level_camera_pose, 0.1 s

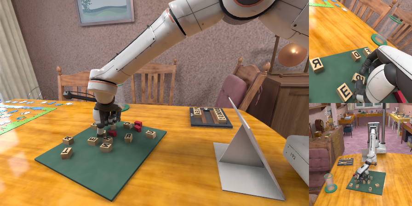R -249 350 585, -17 99 -4, -16 1 99, 6, tips 25 47 155, 26 86 157, 9 62 98, -14 57 87, -30 57 79. Base. Camera 376, -1 35 94, 100 4 0
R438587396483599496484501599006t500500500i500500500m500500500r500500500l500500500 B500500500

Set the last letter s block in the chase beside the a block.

R438587396483599496484501599000t502516493i502485493m501500496r500501496l500501497
